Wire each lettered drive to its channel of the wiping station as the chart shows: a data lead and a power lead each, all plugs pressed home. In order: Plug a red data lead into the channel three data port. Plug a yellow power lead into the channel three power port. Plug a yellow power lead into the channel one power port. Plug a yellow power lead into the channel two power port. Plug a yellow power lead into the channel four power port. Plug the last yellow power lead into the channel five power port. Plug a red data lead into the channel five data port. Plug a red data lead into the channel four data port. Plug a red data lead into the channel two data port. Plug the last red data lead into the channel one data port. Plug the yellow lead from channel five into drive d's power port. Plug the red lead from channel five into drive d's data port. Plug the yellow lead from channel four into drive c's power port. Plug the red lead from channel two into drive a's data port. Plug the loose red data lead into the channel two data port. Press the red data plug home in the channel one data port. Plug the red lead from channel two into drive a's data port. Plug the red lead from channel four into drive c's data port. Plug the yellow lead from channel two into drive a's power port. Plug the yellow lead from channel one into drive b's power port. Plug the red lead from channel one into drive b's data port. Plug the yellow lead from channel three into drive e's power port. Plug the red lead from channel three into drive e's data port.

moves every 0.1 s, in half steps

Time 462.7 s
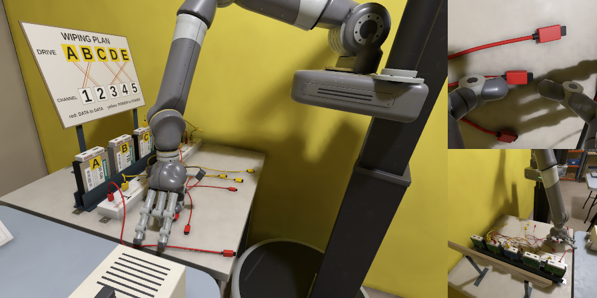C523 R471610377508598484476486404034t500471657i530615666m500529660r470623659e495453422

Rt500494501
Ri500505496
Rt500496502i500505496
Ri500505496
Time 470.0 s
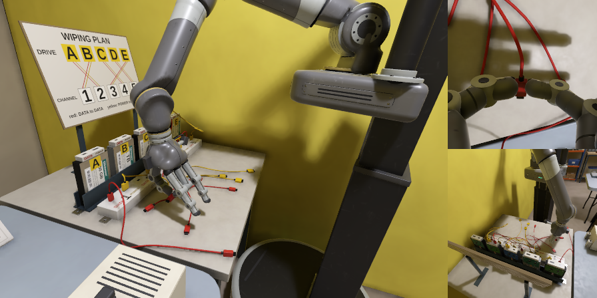C523 R470596386518598503581487443007t500483658i530598676m500513660r470608670e497448427

R473500530512566482500
R473498530509564479500
R474500532507564478500
R474500532503564480500
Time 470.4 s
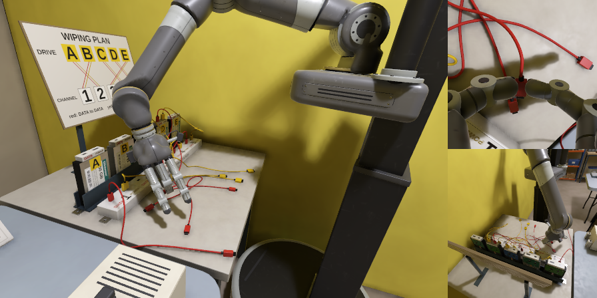C523 R464595393534594497539483410007t500483659i530598676m500513660r470608670e495456431

R474500532500564478500
R474502532498560479500
R471514531496546484500
R469524529496530491500
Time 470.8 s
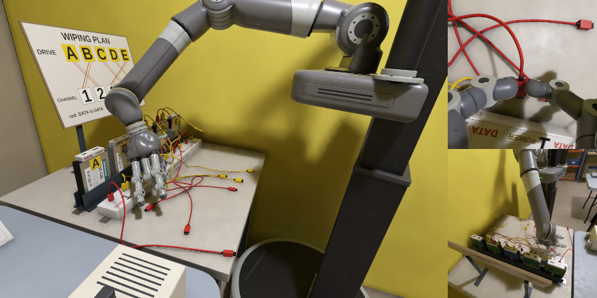C523 R458597399543588479494480402007t500483659i530598676m500513660r470608670e495467438

R466526524499516496500
R466522518501506502500
R472506511504504509500
R478492509509508518500
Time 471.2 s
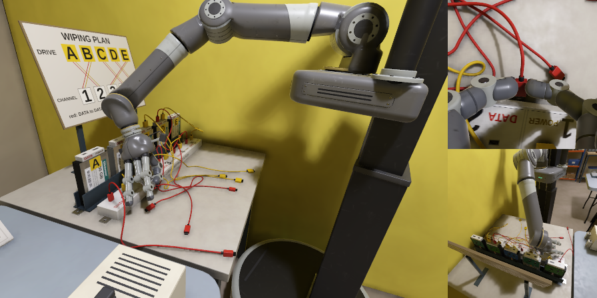C523 R451601403540588476486480403007t500483659i530598676m500513660r470608670e494474439

R481484507511512523500
R481484505511514523500
R481486505514514525500
R483488505514512525500
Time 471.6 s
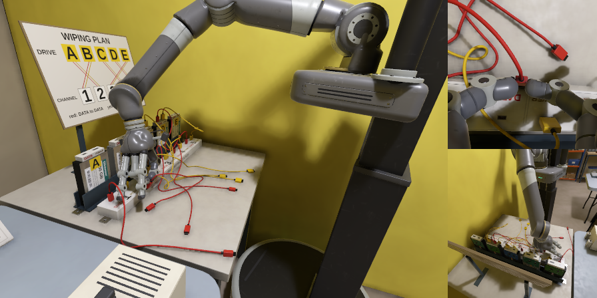C523 R446598405522596482479487403007t500483659i530598676m500513660r470608670e496461440

R488482502510508520500
R489478504507506512500
R484480513508504505500
R477484518509504501500
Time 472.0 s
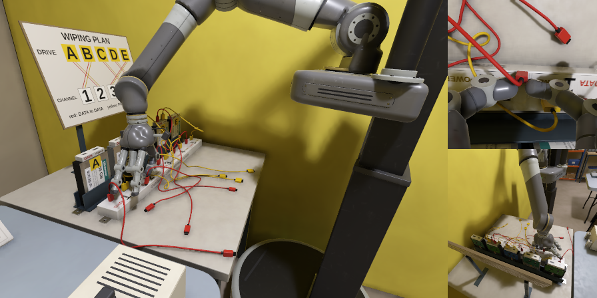C523 R443594407511599488475491404007t500483659i530598676m500513660r470608670e497452438

R470488522511504500500
R466494528513504499500
R472496526510504498500
R481498518506504500500
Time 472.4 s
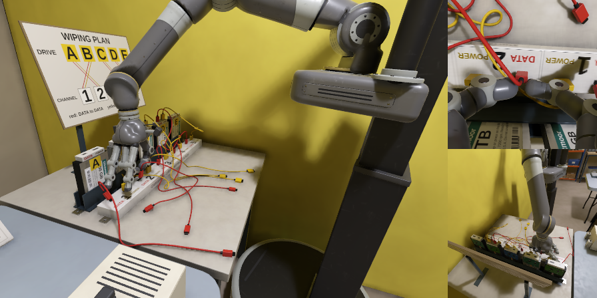C523 R436592412512599495472499404007t500483659i530598676m500513660r470608670e496454433

R492500507
hold
hold
hold
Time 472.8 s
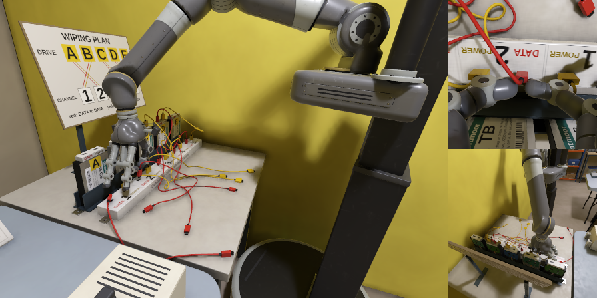C523 R435592413511599496471500404007t500483659i530598676m500513660r470608670e496455433

hold
hold
hold
R498504501502500495500
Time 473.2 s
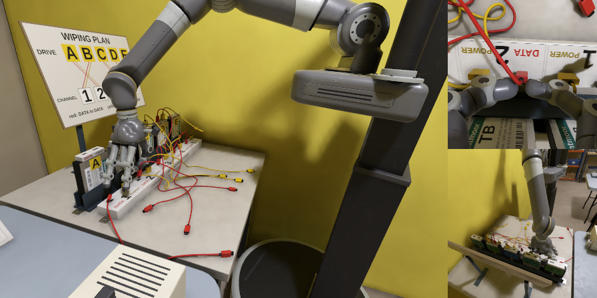C523 R435592413512599497471500404007t500483659i530598676m500513660r470608670e496455433

R496508501503498490500
R496510501
R496508501
hold
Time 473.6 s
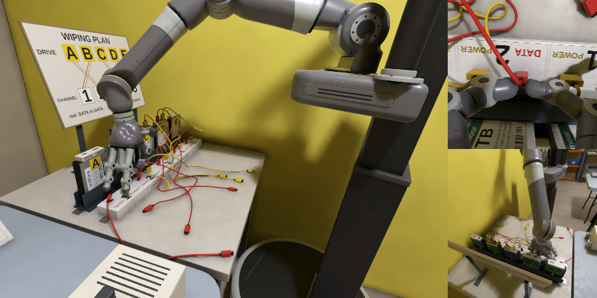C523 R434594413516599498472502404007t500483659i530598676m500513660r470608670e494459431

hold
R498500501
R496500501
R496502501
R498504501
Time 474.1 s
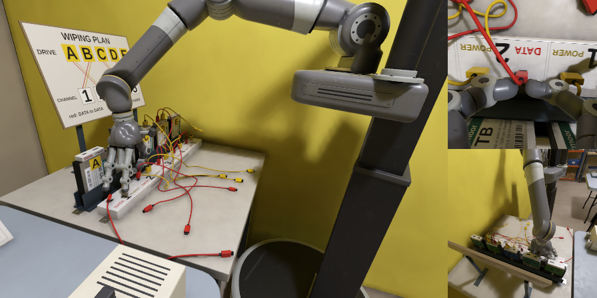C523 R433594413516599498472502404007t500483659i530598676m500513660r470608670e494460431

R500506500
R501506502
R500506500
R500510500
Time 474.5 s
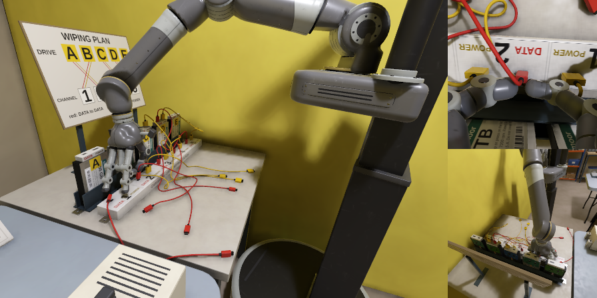C523 R433595413516599498472502404007t500483659i530598676m500513660r470608670e494461431

R501512497
R503516497
R504518499
R506520498
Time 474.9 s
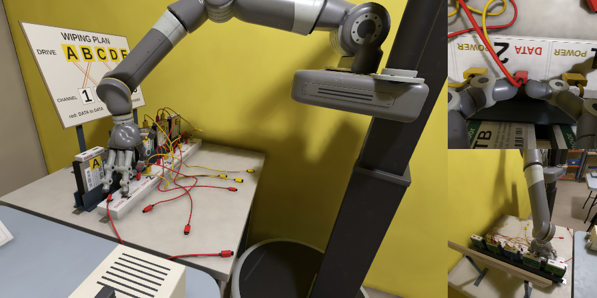C523 R433596414515599498472502404007t500482658i530598676m500513659r470608670e494462431

hold
hold
hold
R503506497
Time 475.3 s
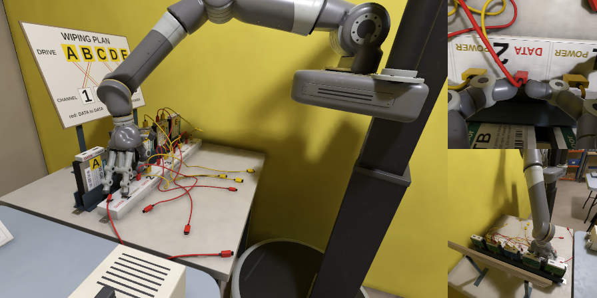C523 R433597414515599498472502404007t500482658i530598676m500513659r470608670e494462431

R501500497t500513493i500501499m500481490
R501498497t500510495i500507496m500487493r500504497
Rt500503498i500515491m500497498r500511491
Rt500497499i500516490m500505500r500511491
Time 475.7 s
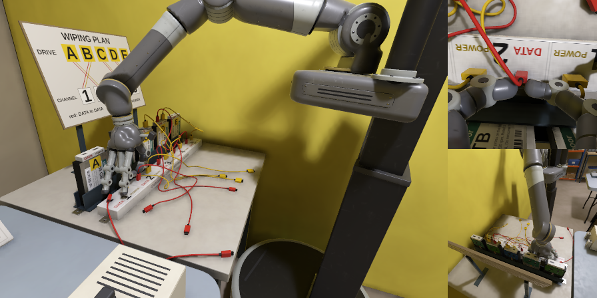C523 R433597413515599498472502404007t500482659i530605672m500513660r470612667e494462431

Ri500516489m500506500r500511491
Rt500496500i500513489m500507501r500509493
Rt500498500i500510492
Rm500503500
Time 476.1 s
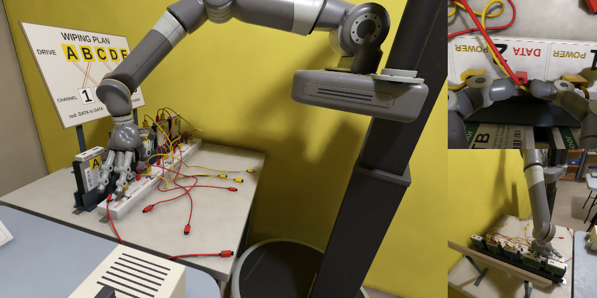C523 R433597413516599498472502404017t500479658i530621661m500519660r470625657e494462431

hold
hold
hold
R500490500t500498500m500503500
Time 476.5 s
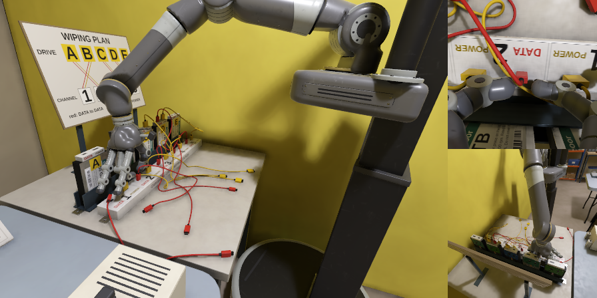C523 R433597413516599498472502404018t500479658i530623658m500520660r470625657e494462431

R500478500
R502460499
R506446498m500500501
R506436489498504501500m500498500
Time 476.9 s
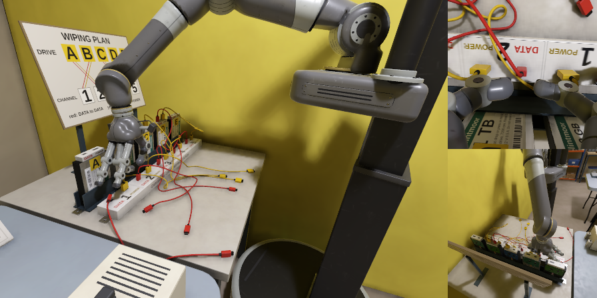C523 R434588413515599498472502404022t500478657i530623658m500523660r470625657e495455431

R508440471499512503500
R496460439498526507500e511460483
R480486409498538511500e501484465
R471506404499544513500
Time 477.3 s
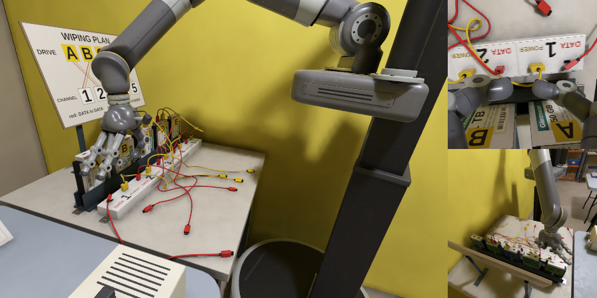C523 R433580403510599494458499409021t500477658i530623658m500521660r470625657e497446427

R471516408501548514500
R475528424503552514500
R479538440504552509500
R484534459503540507500
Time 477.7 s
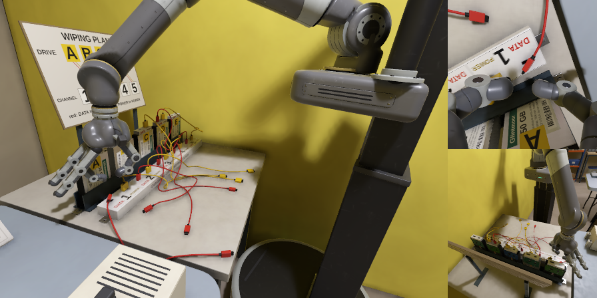C523 R426586383498600495424495435021t500477658i530624658m500521660r470625657e496450412

R489524477502526506500
R496510489501512504500
hold
hold
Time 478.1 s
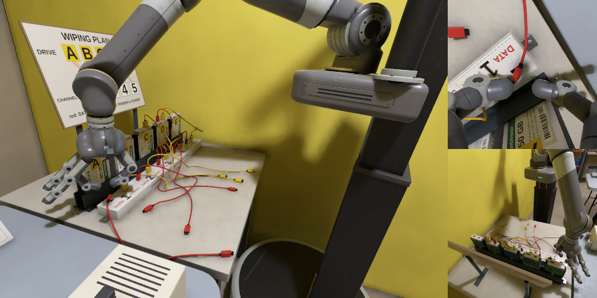C523 R425589379495600497417494445021t500477658i530624658m500521660r470625657e496452407

hold
R496506501503504501500i500501499m500499500
R490514502506508504500t500503499i500499500m500494498r500498502
R485524499512514508500t500503500i500501499m500497500r500499500
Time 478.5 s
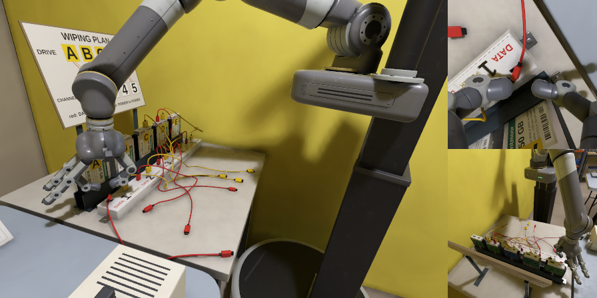C523 R424590380494600499415494447019t500478657i530622659m500520660r470625657e496453405

R481530501517518511500t500503499i500502498m500496498r500499501
R487530499514514508500t500507497i500500499m500490495r500497502
R494526500508506503500t500499500i500504497m500499500r500503497
R496514501503502503500t500503499i500502498m500494499r500500499
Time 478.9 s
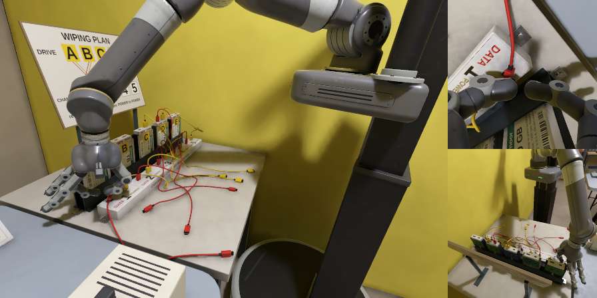C523 R421597380489599509411495455007t500482656i530619662m500512657r470621660e496460396

Rt500499502i500505496m500504503r500503497
Ri500505496r500502498
hold
R501500502
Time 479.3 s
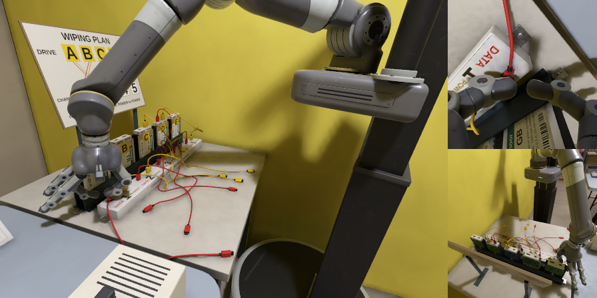C523 R421597380488599510411494456010t500482657i530623659m500515659r470624657e496460395

Rm500501501
R500502500
R500506500
R502508499
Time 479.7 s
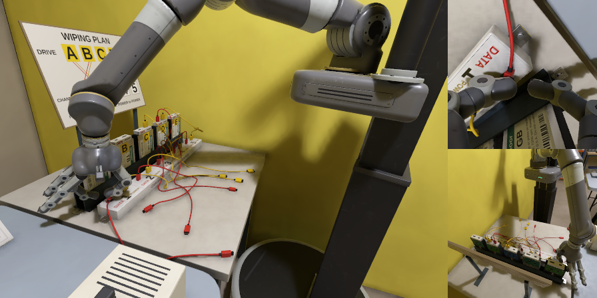C523 R420598380488599510411494456011t500482657i530625657m500516660r470624657e496460395

R507508502
R510506503
R511506502t500498502
R511508502
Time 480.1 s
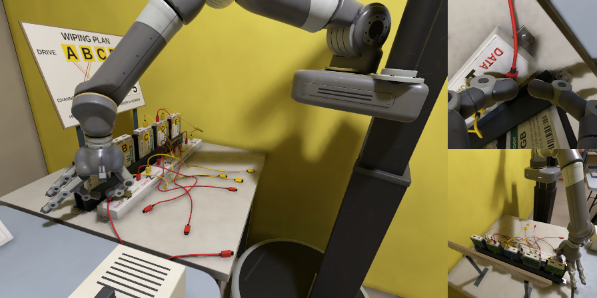C523 R422598380488599510411494456010t500483656i530625657m500516660r470624657e496459395

R511510502t500497503
R511510502
R509512501t500497503
R507508502t500499501
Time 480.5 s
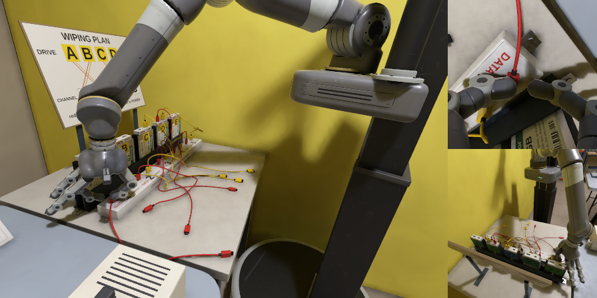C523 R424600381488599510411494456012t500481658i530625657m500516660r470624657e496459395

R507506502t500499501
R505508502
hold
hold
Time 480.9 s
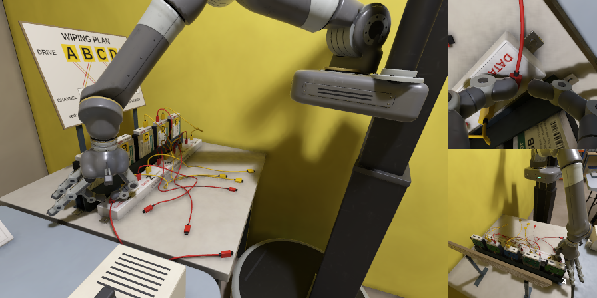C523 R425600381488599510411494456010t500483657i530625657m500516660r470624657e496459395

Rt500497502
hold
Rt500496503
R503502501
R504498500t500493503m500503500
R508500499500504500500t500493503
